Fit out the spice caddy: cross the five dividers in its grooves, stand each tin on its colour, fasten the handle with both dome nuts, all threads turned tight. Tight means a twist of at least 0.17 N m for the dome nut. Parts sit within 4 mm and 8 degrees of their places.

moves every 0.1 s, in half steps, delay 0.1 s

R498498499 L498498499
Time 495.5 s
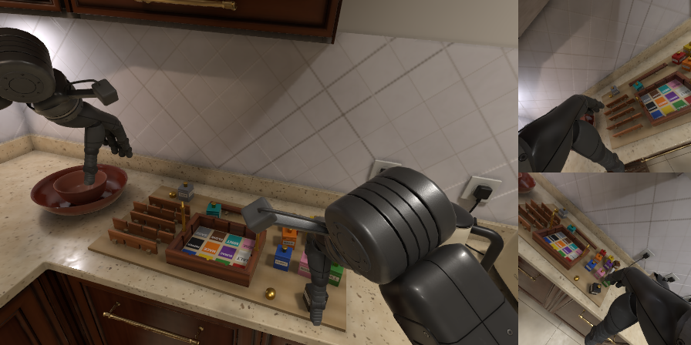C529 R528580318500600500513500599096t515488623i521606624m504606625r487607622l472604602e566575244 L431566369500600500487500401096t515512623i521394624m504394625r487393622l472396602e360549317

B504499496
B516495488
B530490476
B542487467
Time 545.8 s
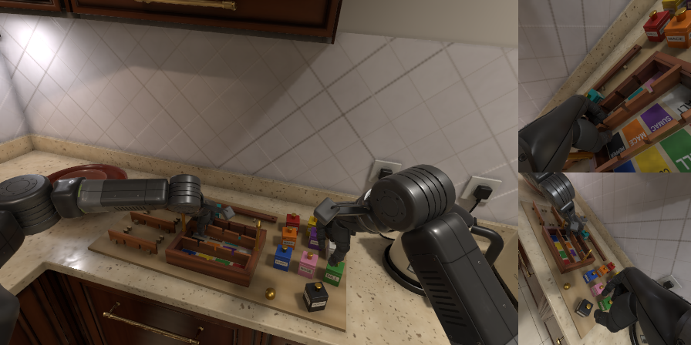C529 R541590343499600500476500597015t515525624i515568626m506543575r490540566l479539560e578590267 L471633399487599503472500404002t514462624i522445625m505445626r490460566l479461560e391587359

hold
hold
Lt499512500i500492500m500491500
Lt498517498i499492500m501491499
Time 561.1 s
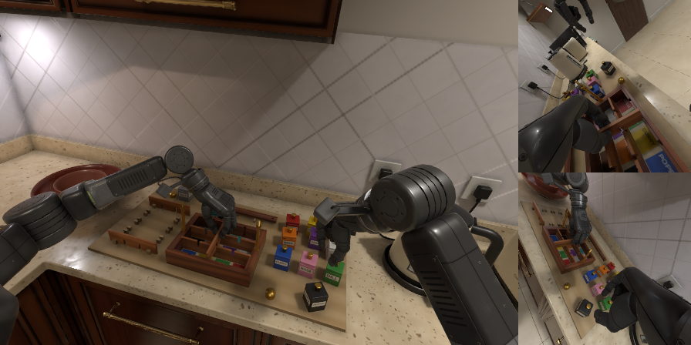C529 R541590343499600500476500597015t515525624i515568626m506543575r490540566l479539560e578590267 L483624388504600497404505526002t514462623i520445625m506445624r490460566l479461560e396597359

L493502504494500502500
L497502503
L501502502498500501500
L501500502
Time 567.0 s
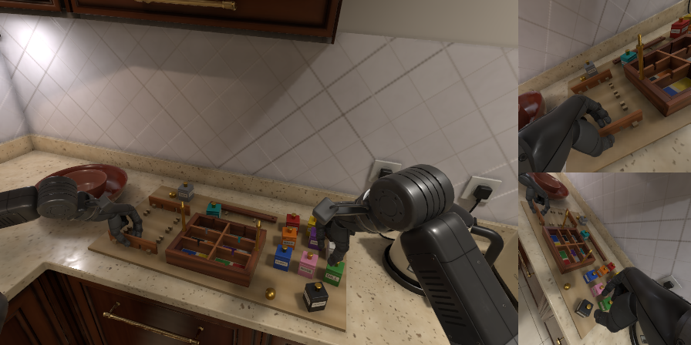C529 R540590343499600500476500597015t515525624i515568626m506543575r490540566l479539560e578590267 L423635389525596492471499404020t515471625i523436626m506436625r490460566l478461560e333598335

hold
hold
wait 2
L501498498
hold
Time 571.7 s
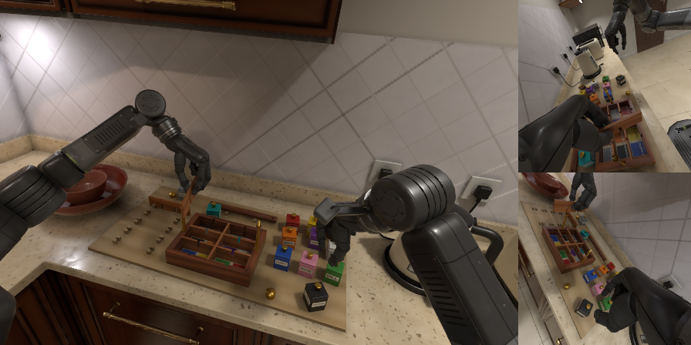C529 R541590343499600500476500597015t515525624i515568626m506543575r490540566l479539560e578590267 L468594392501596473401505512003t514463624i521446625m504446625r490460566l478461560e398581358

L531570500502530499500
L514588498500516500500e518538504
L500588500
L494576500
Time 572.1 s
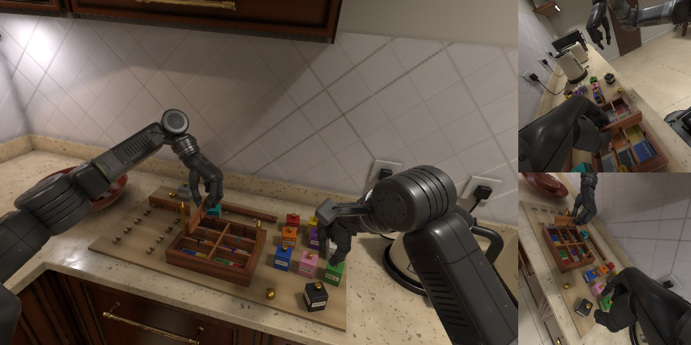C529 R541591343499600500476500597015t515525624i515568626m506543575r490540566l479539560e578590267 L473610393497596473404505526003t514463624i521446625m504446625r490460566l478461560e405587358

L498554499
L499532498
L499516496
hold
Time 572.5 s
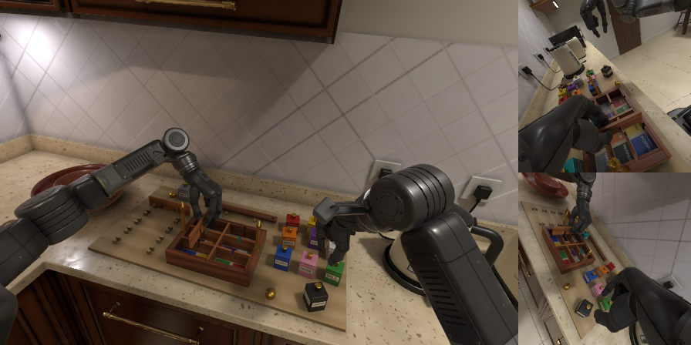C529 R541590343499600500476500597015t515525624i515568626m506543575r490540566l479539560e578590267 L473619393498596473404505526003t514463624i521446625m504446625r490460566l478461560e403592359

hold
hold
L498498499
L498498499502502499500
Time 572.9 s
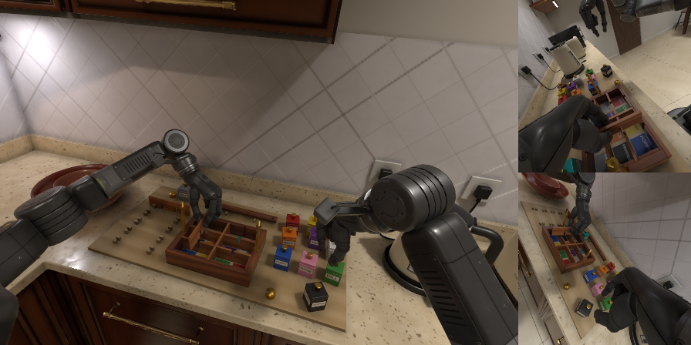C529 R541590343499600500476500597015t515525624i515568626m506543575r490540566l479539560e578590267 L472619393498596473403505526003t514463624i521446625m504446625r490460566l478461560e402593359

L497502497504502501500
L494506493507500502500
L492510492509500504500
L490510492511500503500
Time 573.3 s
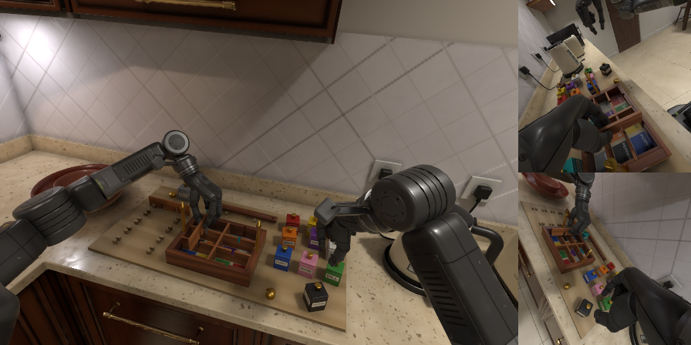C529 R541590343499600500476500597015t515525624i515568626m506543575r490540566l479539560e578590267 L472620392496597477404502526003t514463624i521446625m504446625r490460566l478461560e400594359

L493508496
L496508499
L504508499
L507506496502500499500
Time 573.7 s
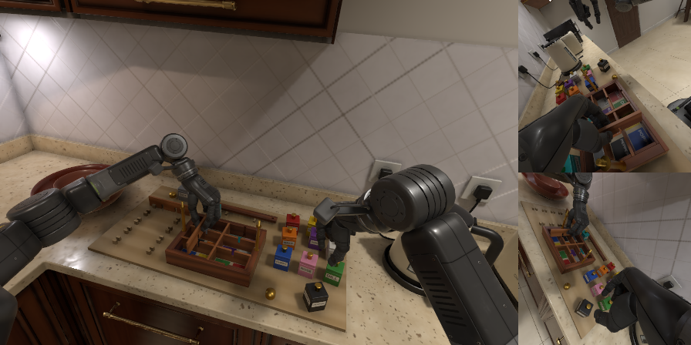C529 R541590343499600500476500597015t515525624i515568626m506543575r490540566l479539560e578590267 L472623392495598480404501526003t514463624i521446625m504446625r490460566l478461560e398595359

L504504493500500500500
L498504492498500501500
L495506495492500502500
L496506501488500503500
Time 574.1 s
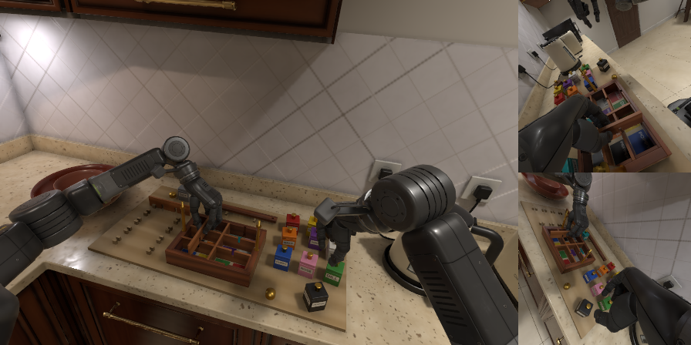C529 R541590343499600500476500597015t515525624i515568626m506543575r490540566l479539560e578590267 L472624391494598479404500526003t514464624i521446625m504446625r490460566l478461560e399596359

L493506504490500503500
L490504503494500502500
L492502502496500501500
L501502502496500501500
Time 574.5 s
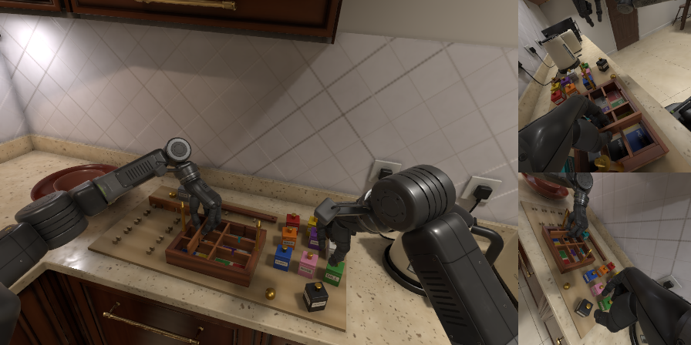C529 R541590343499600500476500597015t515525624i515568626m506543575r490540566l479539560e578590267 L471625392493596473404501526003t514464624i521446625m504446625r490460566l478461560e402596359

hold
hold
hold
hold
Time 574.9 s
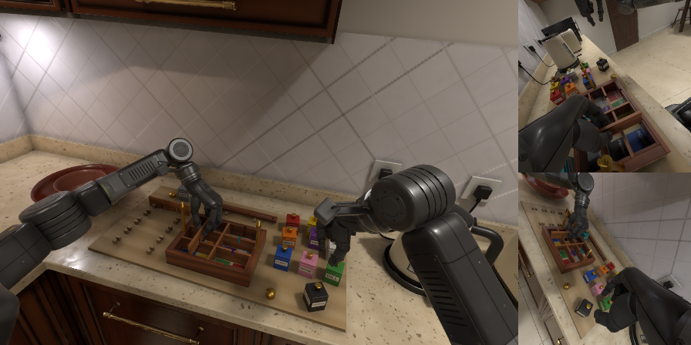C529 R541590343499600500476500597015t515525624i515568626m506543575r490540566l479539560e578590267 L472626392493596472404500527003t514464624i521446625m504446625r490460566l478461560e403595359

hold
hold
L496498499
hold
hold
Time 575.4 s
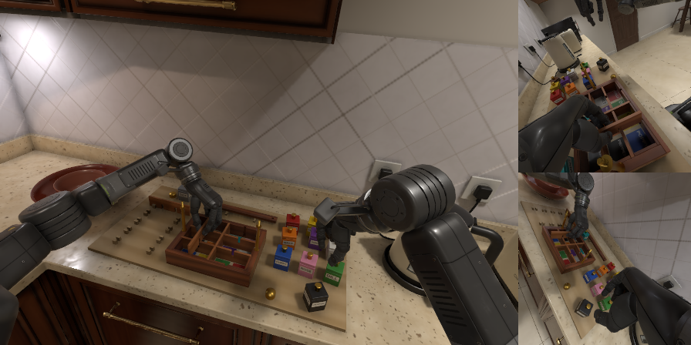C529 R541590343499600500476500597015t515525624i515568626m506543575r490540566l479539560e578590267 L472626392493596472404500526003t514464624i521446625m504446625r490460566l478461560e403595359

hold
L498508499
L497518497
L497524497
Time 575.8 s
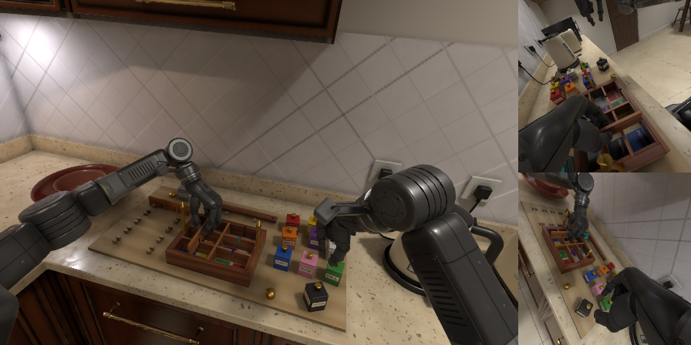C529 R541590343499600500476500597015t515525624i515568626m506543575r490540566l479539560e578590267 L472627392493596472404500527003t514464624i521446625m504446625r490460566l478461560e403597359

L498522499
L498522499
L498522499
L497514497
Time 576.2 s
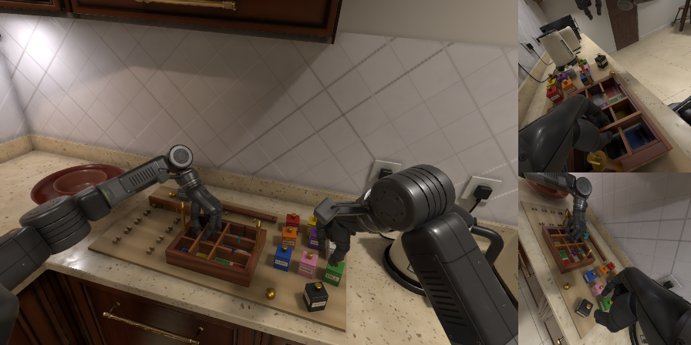C529 R541590343499600500476500597015t515525624i515568626m506543575r490540566l479539560e578590267 L472632392493596472404500527003t514464624i521446625m504446625r490460566l478461560e402600358

L498504499
hold
hold
hold
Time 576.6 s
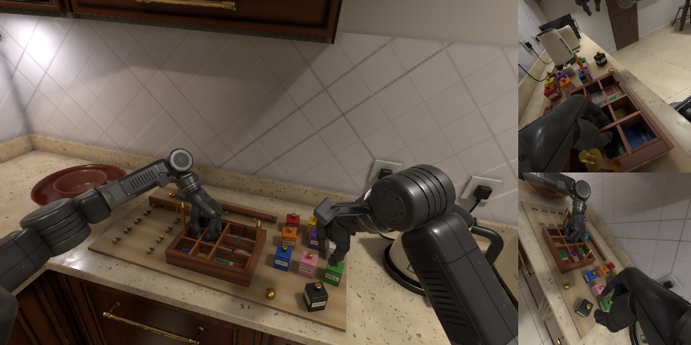C529 R541590343499600500476500597015t515525624i515568626m506543575r490540566l479539560e578590267 L472633392493596472404500527003t514464624i521446625m504446625r490460566l478461560e402600358

Lt498512499i500492500m500491499
Lt498516498i499492500m501491499
Lt499517498i498492500m501491499
Lt500505500i500492500m501491499
Lt500496501i501496500m500491500
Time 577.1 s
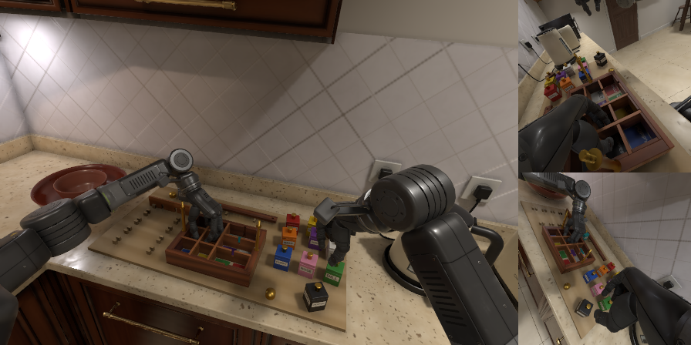C529 R541590343499600500476500597015t515525624i515568626m506543575r490540566l479539560e578590267 L472634392493596472404500526028t512479622i520437625m505436623r490460566l478461560e402600358

Lt500492501i501498500m498494501
Lt500494501m497497504
Li500501500m497503502
Lm498507501
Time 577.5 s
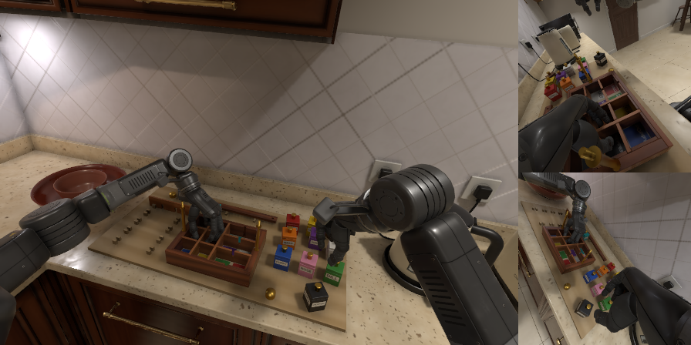C529 R540590343499600500476500597015t515525624i515568626m506543575r490540566l479539560e578590267 L471633392493596472404501526023t512472624i521435625m503432625r490460566l478461560e402600358

Lm499508501
Lm501506501
L494500502m502503500
Lm503498498
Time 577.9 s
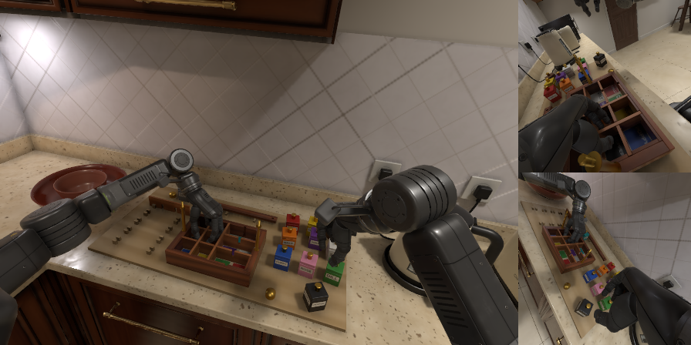C529 R541590343499600500476500597015t515525624i515568626m506543575r490540566l479539560e578590267 L472633392493596472404500527019t512472624i521436625m503440626r490460566l478461560e402600358

R496506509501502496500t500501500i500499500 L496486499t503499500i503500500m503494499
R498520525503506489500 L498464499
R501540549504508482500 L498438499t502499500e506460500
R504556569505512478500 L497418503500496500500m501500500
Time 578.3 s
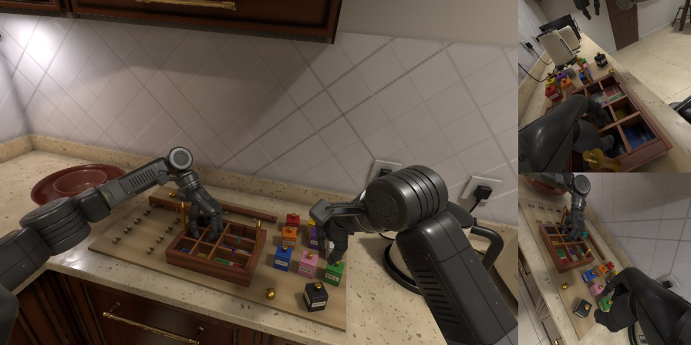C529 R541593347504600501478500598014t515526624i515567626m506543575r490540566l479539560e577591270 L472629392493596472404500526021t515471624i523436625m506435625r490460566l478461560e403596359

R504566586506514474500 L493410512502488499500m500501500
R503570590505514472500 L491412527502478499500
R502572588505514470500 L486432541502468499500
R503576582505514472500 L485456547504464499500
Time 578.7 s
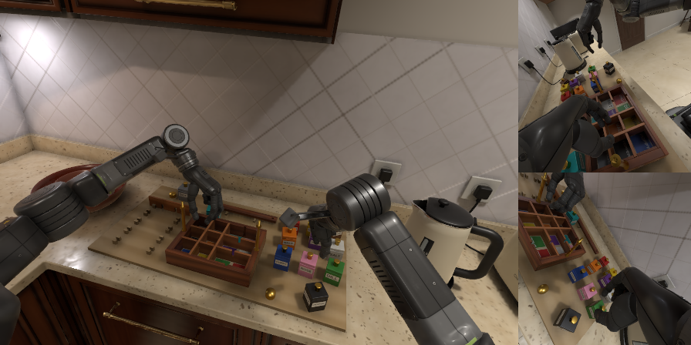C529 R543607364521598502487501599014t515526624i515567626m506543575r490540566l479539560e572595282 L471613396496596473401500516020t515471624i524436625m506436625r490460566l478461560e404586358

R502570564505510478500e479520539 L484480550504462499500
R501560535503506487500 L484492548504462499500
R501540510 L481500544504462501500
L477504539504462501500
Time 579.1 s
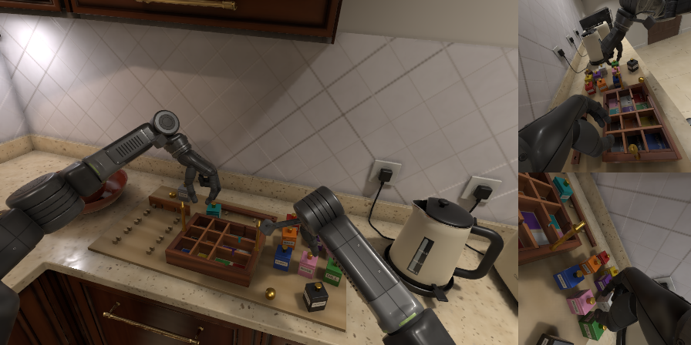C529 R544621375534594502494501600014t515526624i515567626m506543575r490540566l479539560e570599287 L468609407503597474401500489020t515471624i524436625m506436625r490460566l478461560e400585358

L475504538504462501500
R498496499 L472506536504462501500
L470510537504462501500e457502501
L467512533504462501500
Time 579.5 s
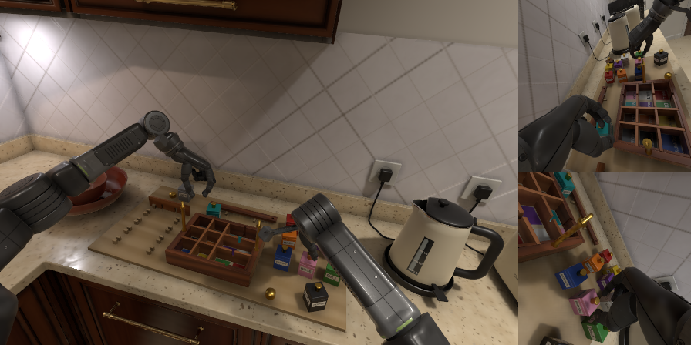C529 R544622375534594502494500600014t515526624i515567626m506543575r490540566l479539560e570599286 L463611416509597479408500460020t515471624i524436625m506436625r490460566l478461560e391586359

L464510530504462501500
L464512528502462501500
L461514527503462503500
L459516525503462503500
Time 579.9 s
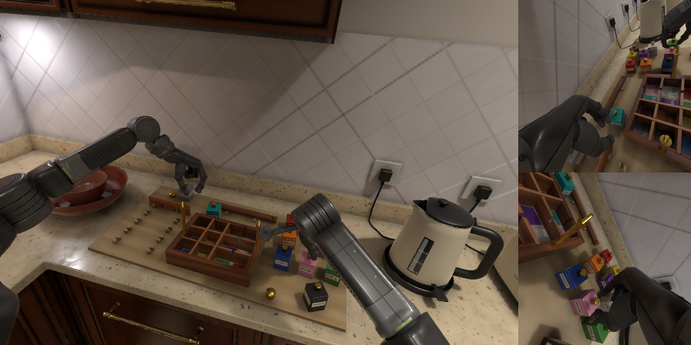C529 R544622375534594502493500600014t515526624i515567626m506543575r490540566l479539560e570599286 L457613422512598483420500440020t515471624i524436625m506436625r490460566l478461560e382587359

L458518521503462503500
L456518522502462501500
L454520520502462501500
L453520518503460503500
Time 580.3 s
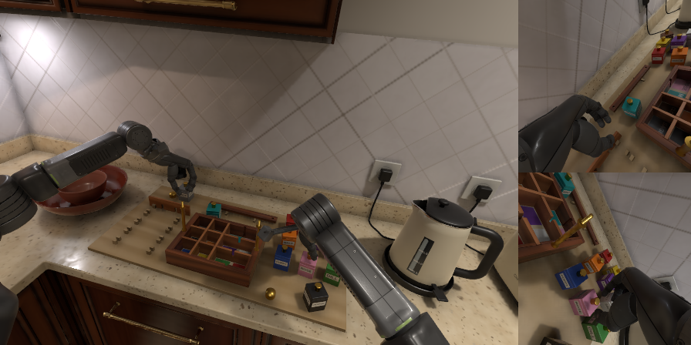C529 R544622375534594502494500600014t515526624i515567626m506543575r490540566l479539560e570599286 L449617427514598489439500421020t515471624i524436625m506436625r490460566l478461560e374588357

L453522517503462503500
L451524517503462503500e471496493
L456536514501468504500
L469550508501476502500
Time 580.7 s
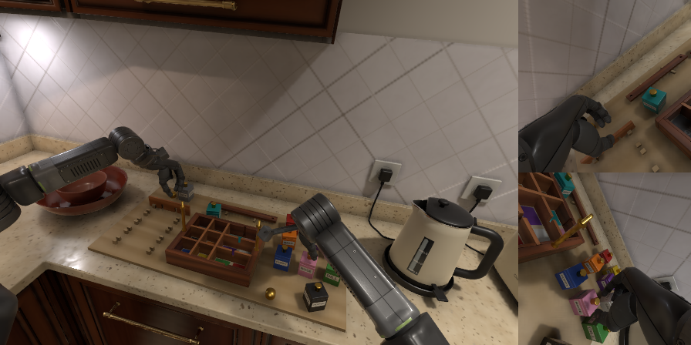C529 R544622375534594502494500600014t515526624i515567626m506543575r490540566l479539560e570599286 L439623431514599494463500407020t515471624i524436625m506436625r490460566l478461560e368588356

L482558503501486502500
L492550500
L498532499
L499512498500500500500
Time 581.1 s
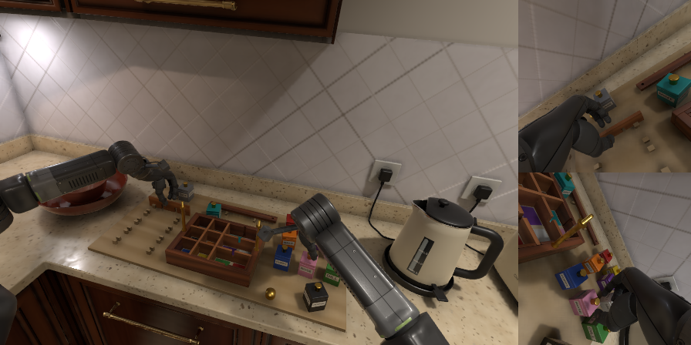C529 R544622375534594502494500600014t515526624i515567626m506543575r490540566l479539560e570599287 L436633432514599496471500404020t515471624i524436625m506436625r490460566l478461560e366593355

hold
hold
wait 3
L501498496
hold
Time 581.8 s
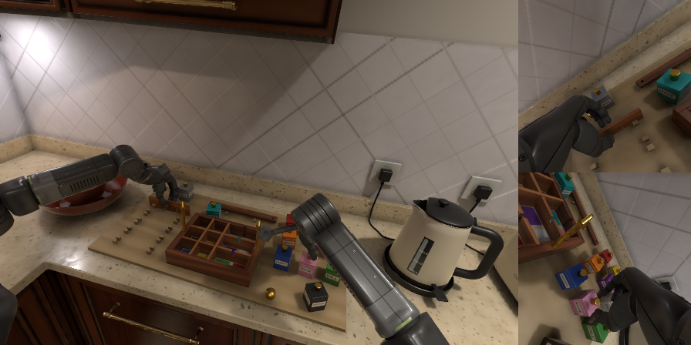C529 R544622375534594502494500600014t515526624i515567626m506543575r490540566l479539560e570599286 L436634432514599496471500404020t515471624i524436625m506436625r490460566l478461560e366593355

hold
L499498498
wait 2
Lt501492500i497508500m498509500
hold
Li498508500
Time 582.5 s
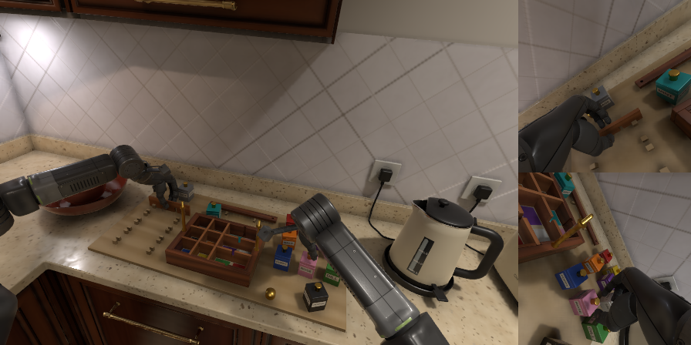C529 R544622375534594502494500600014t515526624i515567626m506543575r490540566l479539560e570599286 L436634432514599496471500404009t516465624i521441625m505442625r490460566l478461560e366593355

Lt500497500i500503500
Li500501500
Lt499497500
Lt499496500m499501500
Lt499495499i500501500
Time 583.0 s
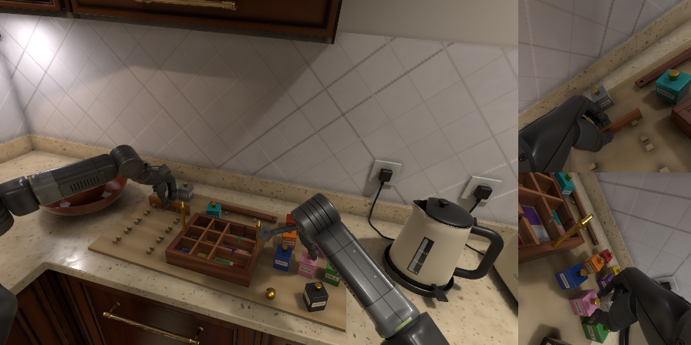C529 R544622375534594502494500600014t515526624i515567626m506543575r490540566l479539560e570599286 L436634432514599496471500404004t515463625i521444625m504444625r490460566l478461560e366593355

Lt499495499i500502500m499502500
Lt499495498i500503500m500503500
Li500504499m501503499
Lt500496497i499505498m502504498
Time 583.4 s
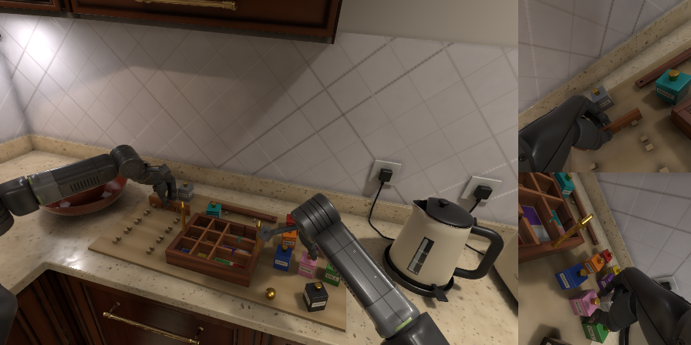C529 R544622375534594502494500600014t515526624i515567626m506543575r490540566l479539560e570599286 L436634432514599496471500404003t515462625i521444626m503444626r490460566l478461560e366593355

Lm502504497
L499484498
L499462498
L504434493500504500500
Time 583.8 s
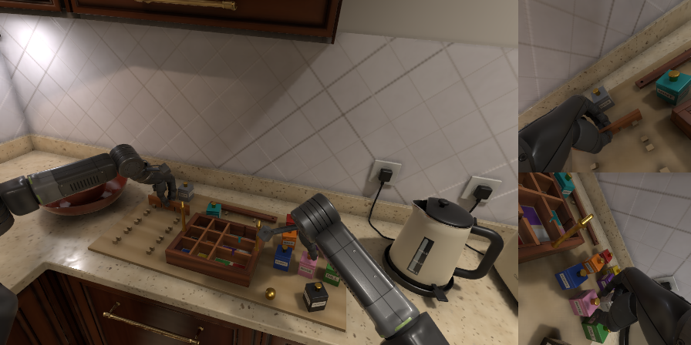C529 R544622375534594502494500600014t515526624i515567626m506543575r490540566l479539560e570599286 L436632432514599495471500404003t514463624i520446625m505446624r490460566l478461560e366592356

L515414486500512500500
L530412473502522499500e518462504
L544436464502532499500e515472500
L551462458502538499500
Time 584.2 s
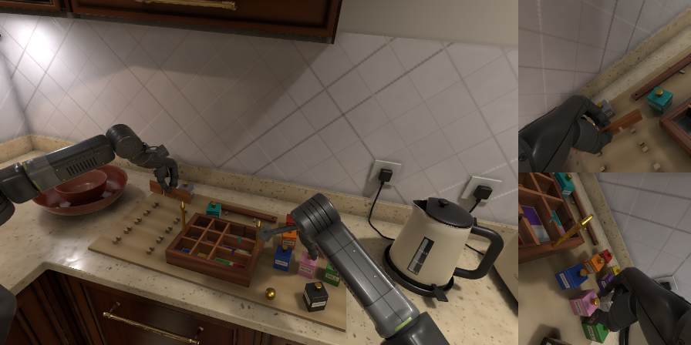C529 R544622375534594502494500600014t515526624i515567626m506543575r490540566l479539560e570599286 L442616428513599495458501409002t514463624i520446625m505446624r490460566l478461560e368585356

L552482455500540500500
L552492455499542498500
L554494455499542498500
L552494455501540498500
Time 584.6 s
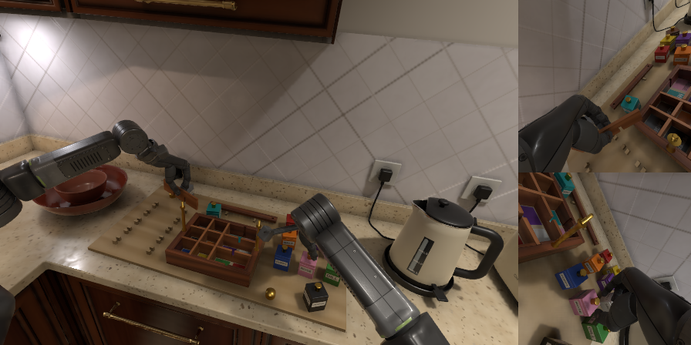C529 R544622375534594502494500600014t515526624i515567626m506543575r490540566l479539560e570599286 L454614418511599491431501427002t514463624i520446625m505446624r490460566l478461560e372586357

L552492455501540498500
L552494455501540498500
L554494455499540498500
L552494455500540500500e541500506
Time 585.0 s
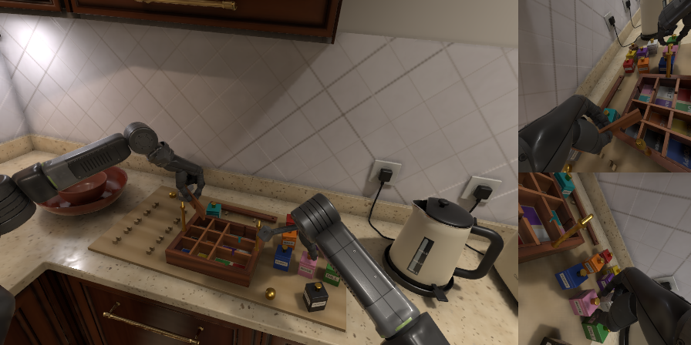C529 R544622375534594502494500600014t515526624i515567626m506543575r490540566l479539560e570599286 L463613410510599489416502446002t514463624i520446625m505446624r490460566l478461560e379588358

L552494455502540499500e545498507
L551494458501540498500e547502504
L552494455499540496500e550502503
L552494455499540498500
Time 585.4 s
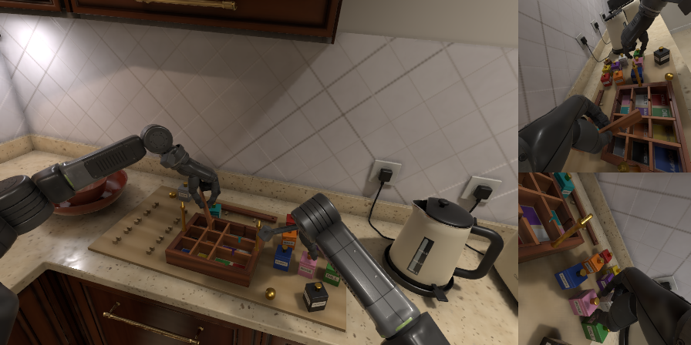C529 R544622375534594502494500600014t515526624i515567626m506543575r490540566l479539560e570599286 L475613402507599487404503473002t514463624i520446625m505446624r490460566l478461560e388588359

L551494458499538498500
L552492455499540498500
L550496456499540498500
L552494455501540498500
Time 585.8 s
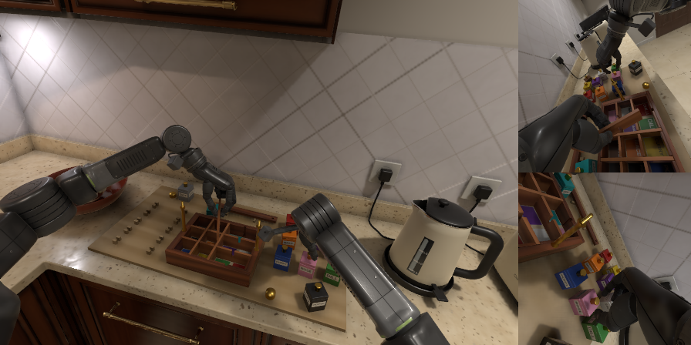C529 R544622375534594502494500600014t515526624i515567626m506543575r490540566l479539560e570599287 L485612393504599485400505500002t514463624i520446625m505446624r490460566l478461560e400588359

L552498455501540498500
L544506462500534500500
L530524472500524500500
L516532481500514500500
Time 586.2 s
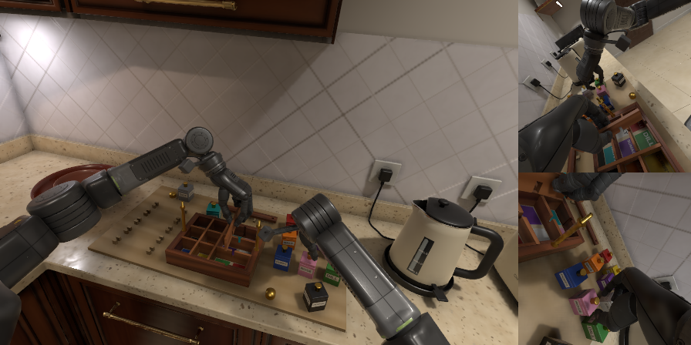C529 R545622375534594502494500600014t515526624i515567626m506543575r490540566l479539560e570599287 L495614386501599485403505524002t514463624i520446625m505446624r490460566l478461560e413588356

L504528493
L497516497
hold
hold
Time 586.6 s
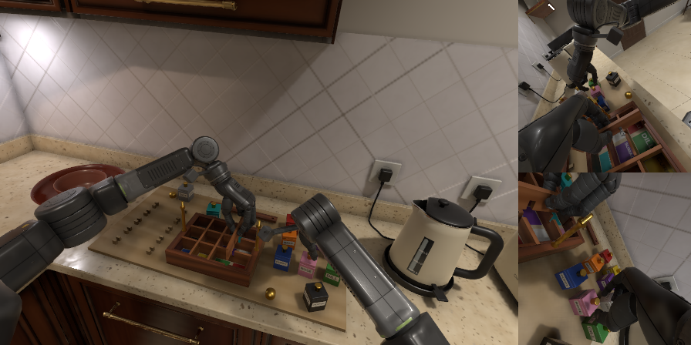C529 R544622375534594502494500600014t515526624i515567626m506543575r490540566l479539560e570599287 L496618385501599485404505526002t514463624i520446625m505446624r490460566l478461560e413591356

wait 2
L498498499
L498500499502502499500
L497504497504504499500
L495508495508504498500
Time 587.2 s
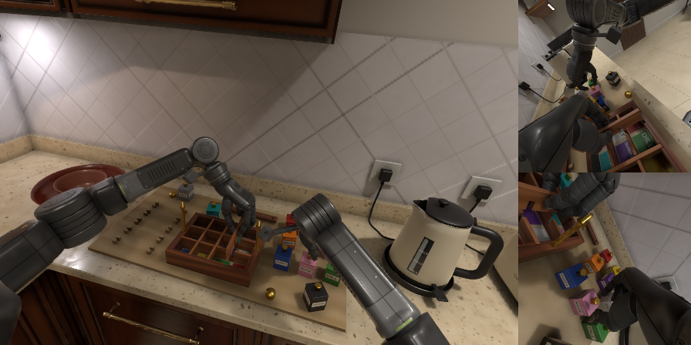C529 R544622375534594502494500600014t515526624i515567626m506543575r490540566l479539560e570599287 L496619385501599486404505528002t514463624i520446625m505446624r490460566l478461560e413591356

L493508496508502498500
L493508496507502496500
L496510499
L499510498
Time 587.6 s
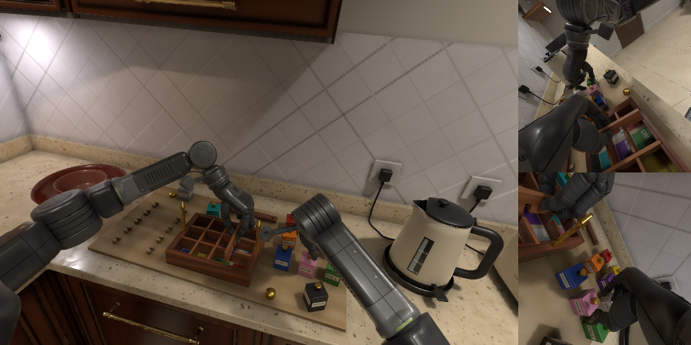C529 R544622375534594502494500600014t515526624i515567626m506543575r490540566l479539560e570599287 L495621385503600491405505529002t514463624i520446625m505446624r490460566l478461560e410593357

L506506498
L507504494
L500504492e501496502
L496506493497500503500
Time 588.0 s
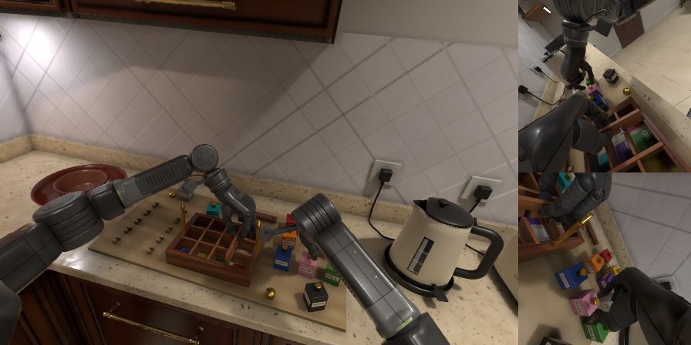C529 R545622375534594502494500600014t515526624i515567626m506543575r490540566l479539560e570599287 L497623384503600490405505529002t514463624i520446625m505446624r490460566l478461560e411594357

L496504499490500503500
L496506501488500503500
L490504503492500502500
L490502503494500502500
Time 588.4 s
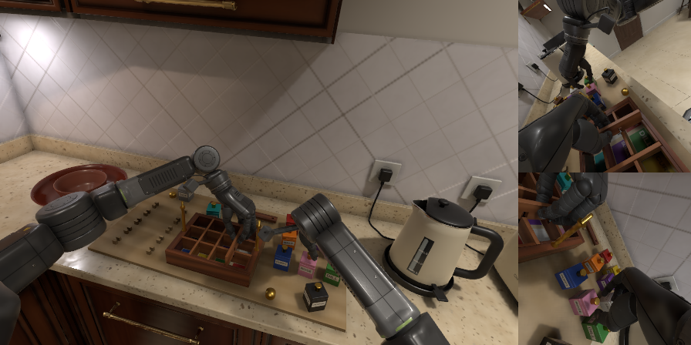C529 R544622375534594502494500600014t515526624i515567626m506543575r490540566l479539560e570599287 L496624384500599484404505529002t514463624i520446625m505446624r490460566l478461560e413594357

L497502503
L502502501498500501500
hold
hold
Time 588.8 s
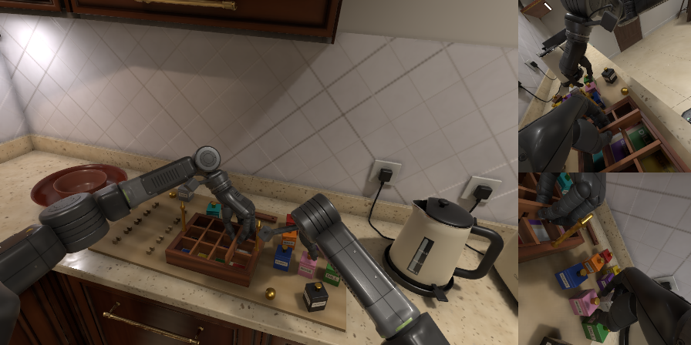C529 R544622375534594502494500600014t515526624i515567626m506543575r490540566l479539560e570599287 L496625385500598482404505529002t514463624i520446625m505446624r490460566l478461560e415594356

L498498499500500500500
hold
hold
hold
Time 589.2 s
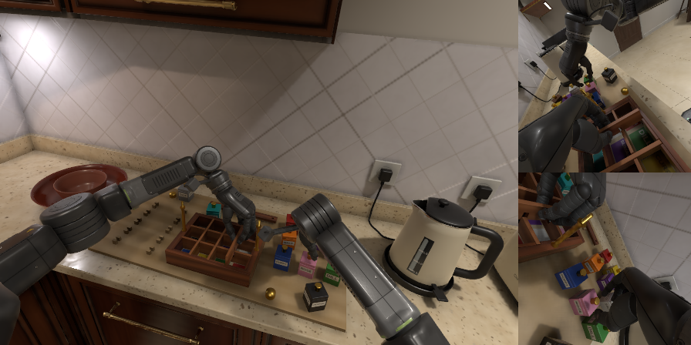C529 R544622375534594502494500600014t515526624i515567626m506543575r490540566l479539560e570599287 L496625385500598482404505529002t514463624i520446625m505446624r490460566l478461560e415594356

hold
L496498499
hold
hold
